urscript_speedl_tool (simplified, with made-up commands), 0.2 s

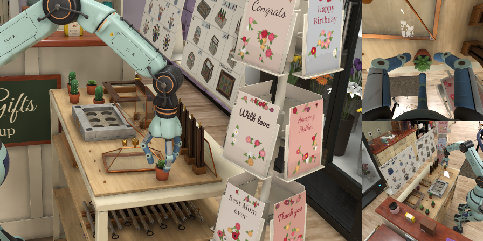R 0 700 1381, 1 100 0, 97 0 -24, 55, tips 0 -36 146, 31 18 147, -31 18 147. Base. Camera 1617, 3 38 93, 100 -7 0

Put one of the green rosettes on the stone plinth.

speedl(in_tool([0.000, 0.002, 0.041, 0.00, 0.00, 0.00]), a=5)
rq_move(155)
set_thumb([0.000, 0.000, 0.000])
set_index([0.000, 0.000, 0.000])
set_middle([0.000, 0.000, 0.000])
set_base([0.000, 0.000, 0.00])
